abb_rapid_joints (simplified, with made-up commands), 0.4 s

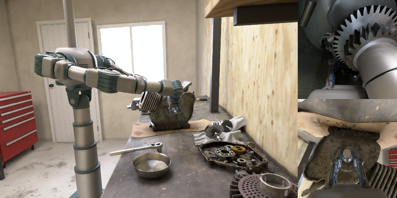R joints 76 4 -89 47 -55 64 -94, 563 122 139, -20 69 -70, -86 -46 -21, 28. L joints 46 55 -77 74 -6 51 -121, 521 228 76, 32 -93 -17, -95 -33 -1, 36. Torso joints 464. Base. Camera 800 -927 404, -34 92 -17, 94 34 -5
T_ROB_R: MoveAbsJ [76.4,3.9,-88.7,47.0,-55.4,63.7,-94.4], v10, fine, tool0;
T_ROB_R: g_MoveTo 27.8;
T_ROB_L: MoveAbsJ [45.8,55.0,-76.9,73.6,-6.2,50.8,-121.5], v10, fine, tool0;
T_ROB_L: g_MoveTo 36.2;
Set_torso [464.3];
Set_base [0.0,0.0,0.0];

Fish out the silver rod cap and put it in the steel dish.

T_ROB_R: MoveAbsJ [74.3,10.7,-88.4,60.3,-58.6,50.8,-97.6], v150, fine, tool0;
T_ROB_R: g_MoveTo 17.7;
T_ROB_L: MoveAbsJ [44.3,54.3,-75.2,72.2,-4.8,51.3,-124.0], v20, fine, tool0;
T_ROB_L: g_MoveTo 33.8;
Set_base [0.0,-0.1,0.0];
